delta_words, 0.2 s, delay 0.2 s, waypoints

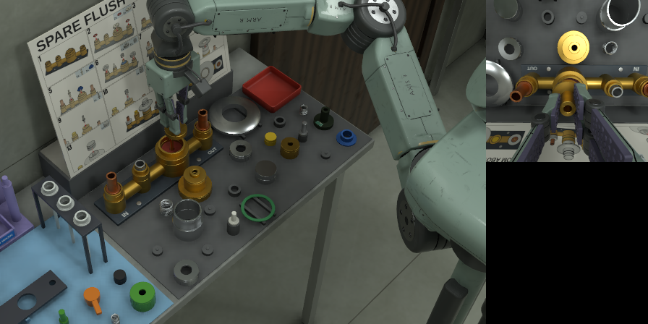R -85 1099 1040, 1 100 -1, -70 0 -72, 16. Camera 1246, 3 76 65, 100 -4 0

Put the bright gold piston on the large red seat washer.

R left 9 down 3 away 2 tipleft 1 close 2
